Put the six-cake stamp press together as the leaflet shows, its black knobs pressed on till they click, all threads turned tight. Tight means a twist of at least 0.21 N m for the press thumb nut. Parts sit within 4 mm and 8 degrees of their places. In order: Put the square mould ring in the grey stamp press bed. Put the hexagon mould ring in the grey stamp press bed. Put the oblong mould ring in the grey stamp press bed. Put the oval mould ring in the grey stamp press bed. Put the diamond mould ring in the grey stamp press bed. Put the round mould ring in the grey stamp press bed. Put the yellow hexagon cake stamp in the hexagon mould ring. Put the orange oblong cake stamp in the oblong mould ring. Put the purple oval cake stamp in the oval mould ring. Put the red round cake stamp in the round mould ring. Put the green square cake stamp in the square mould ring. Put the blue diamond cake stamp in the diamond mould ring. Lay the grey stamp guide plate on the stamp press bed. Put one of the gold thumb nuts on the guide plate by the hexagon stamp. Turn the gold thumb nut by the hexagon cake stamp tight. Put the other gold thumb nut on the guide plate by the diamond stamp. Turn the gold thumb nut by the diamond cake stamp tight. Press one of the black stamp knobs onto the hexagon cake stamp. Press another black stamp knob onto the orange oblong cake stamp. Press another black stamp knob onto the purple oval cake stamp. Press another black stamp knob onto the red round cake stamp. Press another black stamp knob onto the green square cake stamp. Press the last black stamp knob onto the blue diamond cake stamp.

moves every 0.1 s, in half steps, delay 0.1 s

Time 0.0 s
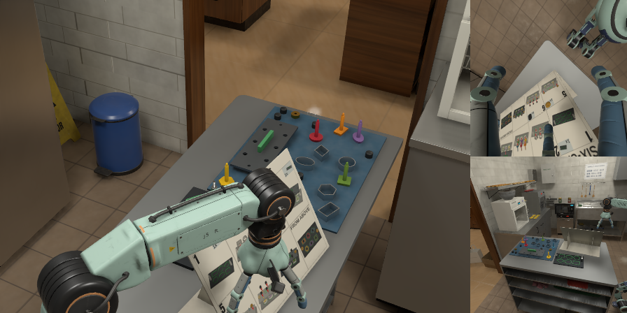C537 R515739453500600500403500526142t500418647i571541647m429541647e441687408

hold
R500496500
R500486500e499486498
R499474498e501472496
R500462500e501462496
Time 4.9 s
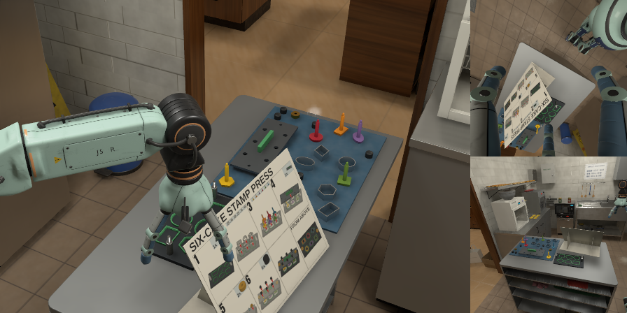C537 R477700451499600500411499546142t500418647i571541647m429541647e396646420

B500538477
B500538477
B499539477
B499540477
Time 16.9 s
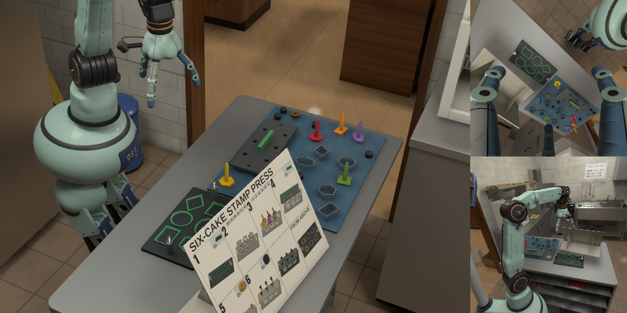C537 R458700582500600500527500596142t500418647i571541647m429541647e412646656

B506507495
B506506495
B505506495
B505506495
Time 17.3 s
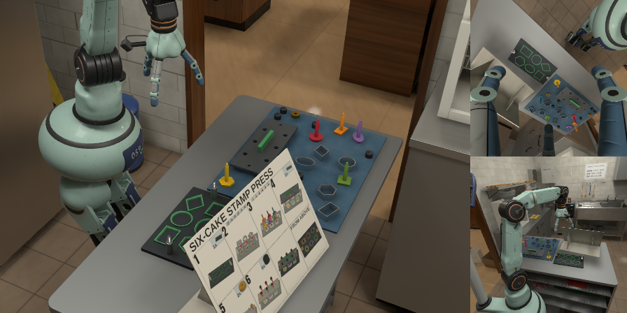C537 R460700584500600500528500596142t500418647i571541647m429541647e415646657

B505505496
B504505497
B503504497
B503503497
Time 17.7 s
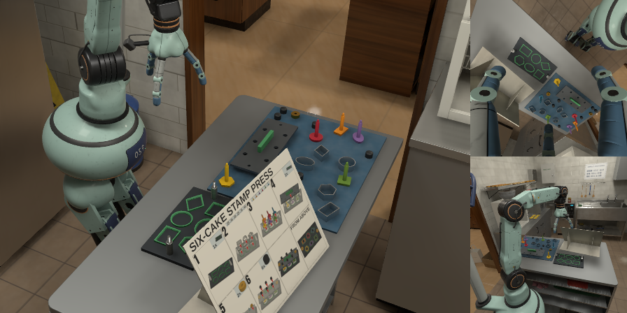C537 R461700584500600500529500596142t500418647i571541647m429541647e416646659

B502503498
B502502499
hold
hold
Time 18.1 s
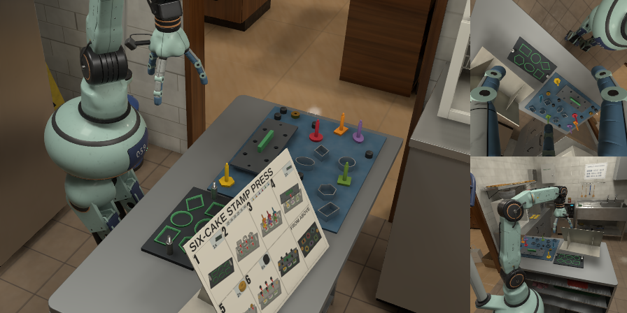C537 R462700585500600500530500595142t500418647i571541647m429541647e418646659

hold
hold
hold
hold
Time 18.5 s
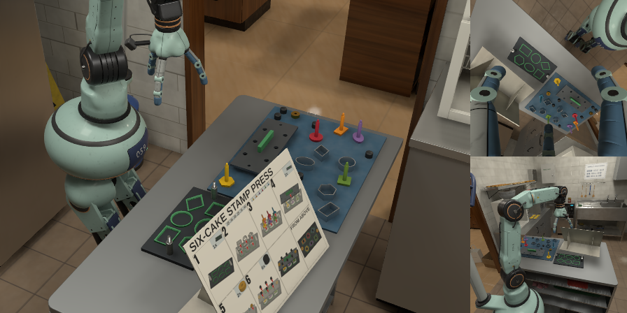C537 R462700585500600500530500595142t500418647i571541647m429541647e418646659

hold
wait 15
R512508504t500509500i492495500m508495500
R527518510t500512500i490494500m510494500
R543538515500506500500t500511500i490495500m510495500
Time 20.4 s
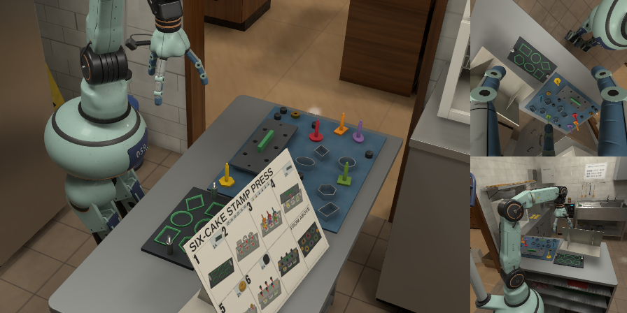C537 R464701585500600500530500595138t500423647i567538647m433538647e418647659

R555554517500512500500t500508499i491495499m509495499
R559562518500522500500t500506500i491495500m509495500
R558562516499530498500t500505500i491494500m509494500
R556556514499536498500t500506500i490494500m510494500
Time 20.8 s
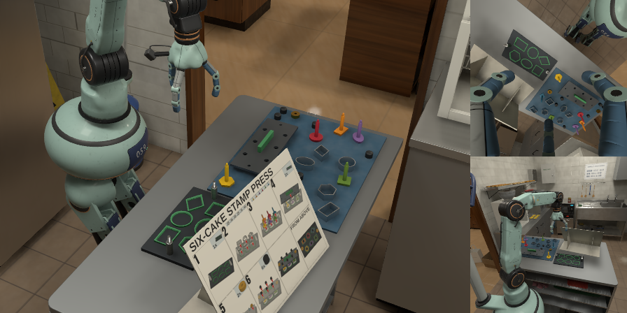C537 R475713589499600500542500591112t500434647i555532647m445532647e422648657

R555554513499538498500t500507500i490494500m510494500
R555554511499536498500t500508500i490495500m510495500
R555554511501536497500t500508500i490494500m510494500
R555554513501538497500t500508500i490494500m510494500
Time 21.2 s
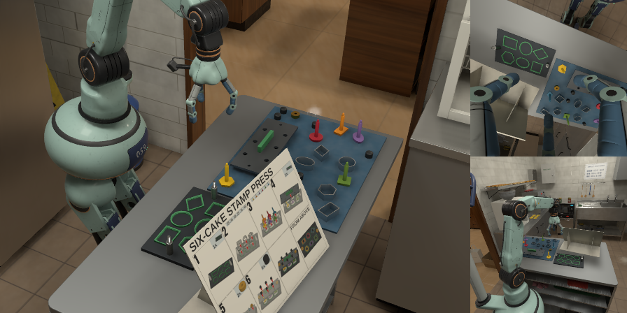C537 R487725592500600500565500576089t500442647i543525647m457525647e428650654

R555552511500538500500t500508500i495497500m505497500
R555552511500536500500t500509500i495498500m505498500
R556554510499536498500t500511500i497498500m503498500
R555552511499536498500t500502500i495497499m505497499
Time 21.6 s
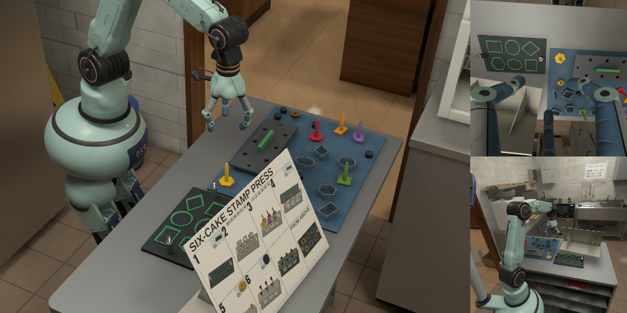C537 R500737595500600500584500555071t500453647i536521647m464521647e437654650

R555552511499536498500t500513497i481489494m519489494
R554552509499536498500t500504499i495497499m505497499
R556554508499538498500t500516497i485491495m515491495
R556554508500538500500t500499502i509505503m491506503
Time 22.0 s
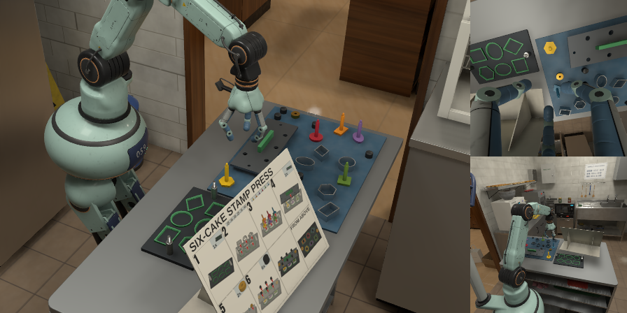C537 R511749597500600500596500529047t500463645i525514644m475514644e446660646

R556554510502536499500t500498501
R554554509501536497500
R554554509499538498500
R554554509499538498500m498501500
